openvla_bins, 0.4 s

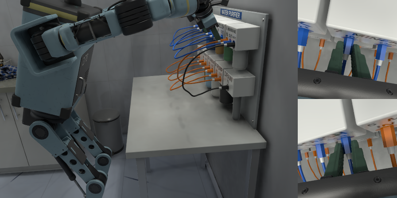R 285 -260 1037, 55 59 59, 6 68 -73, 15. L 279 -337 1220, 56 76 33, 1 39 -92, 15. Base. Camera 529, -7 -92 -39

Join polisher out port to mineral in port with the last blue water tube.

121 128 130 128 125 131 70 121 129 127 128 128 132 58 129 128 128
